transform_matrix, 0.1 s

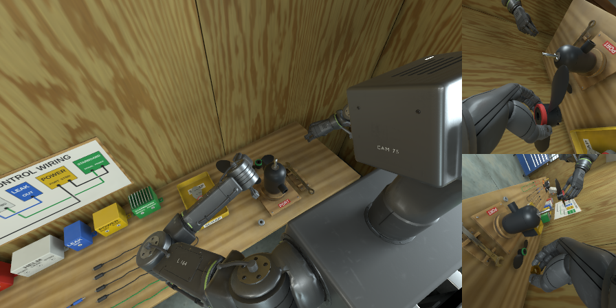R 496 -324 227, 44 0 -90, 16 98 7, 11, tips 12 27 104, 20 51 104, 5 51 105, -8 36 47, -19 35 43. L 472 60 302, 50 30 -81, -47 88 4, 31, tips 13 -18 104, 19 -63 105, 4 -60 106, -11 -55 102, -23 -57 92. Base. Camera 32 244 976, 60 -23 -77, -47 -88 -10
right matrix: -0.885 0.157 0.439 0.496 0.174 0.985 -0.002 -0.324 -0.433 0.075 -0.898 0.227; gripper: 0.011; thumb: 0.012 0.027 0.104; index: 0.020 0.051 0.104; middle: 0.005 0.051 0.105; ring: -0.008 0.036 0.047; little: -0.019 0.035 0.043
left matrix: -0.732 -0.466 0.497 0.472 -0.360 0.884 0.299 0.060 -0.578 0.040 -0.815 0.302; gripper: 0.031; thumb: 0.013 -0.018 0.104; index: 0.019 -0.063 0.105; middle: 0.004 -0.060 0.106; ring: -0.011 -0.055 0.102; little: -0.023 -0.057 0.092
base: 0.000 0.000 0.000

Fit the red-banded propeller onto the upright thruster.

right matrix: -0.884 0.157 0.440 0.496 0.174 0.985 0.000 -0.324 -0.433 0.077 -0.898 0.227; gripper: 0.000; thumb: 0.013 0.037 0.101; index: 0.019 0.047 0.104; middle: 0.005 0.046 0.102; ring: -0.008 0.036 0.048; little: -0.018 0.035 0.043
left matrix: -0.793 -0.288 0.537 0.473 -0.214 0.957 0.197 -0.001 -0.571 0.041 -0.820 0.317; gripper: 0.017; thumb: 0.015 -0.045 0.095; index: 0.017 -0.044 0.101; middle: 0.004 -0.049 0.102; little: -0.023 -0.056 0.092
